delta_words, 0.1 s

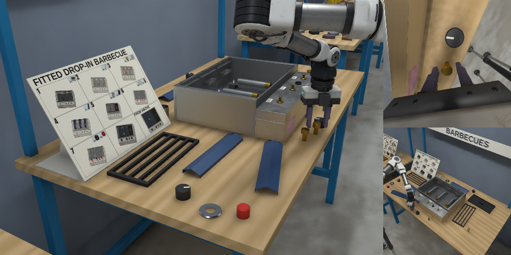R 394 505 1113, 1 100 1, 100 -1 -1, 42. Base. Camera 543, -1 42 91, 100 2 0

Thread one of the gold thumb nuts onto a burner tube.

R right 0 close 40 B500500500
